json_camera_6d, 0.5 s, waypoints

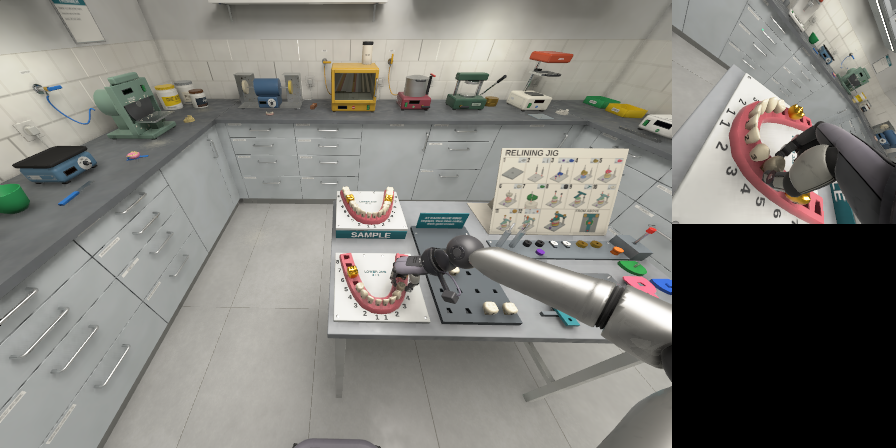R 174 165 605, 0 74 67, -89 -30 33, 11, tips 13 22 105, 13 53 106, 5 38 54, -8 35 48. Base. Camera 567, 0 -74 -67
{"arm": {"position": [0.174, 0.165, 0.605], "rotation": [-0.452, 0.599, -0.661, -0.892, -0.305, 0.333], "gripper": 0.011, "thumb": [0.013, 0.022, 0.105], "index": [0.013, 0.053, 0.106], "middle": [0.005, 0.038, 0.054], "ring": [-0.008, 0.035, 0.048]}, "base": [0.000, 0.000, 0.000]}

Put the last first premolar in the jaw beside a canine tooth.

{"arm": {"position": [0.172, 0.170, 0.610], "rotation": [-0.452, 0.598, -0.662, -0.892, -0.305, 0.333], "gripper": 0.000, "thumb": [0.014, 0.027, 0.104], "index": [0.014, 0.047, 0.105], "middle": [0.005, 0.038, 0.054], "ring": [-0.008, 0.036, 0.048]}, "base": [0.000, 0.000, 0.000]}
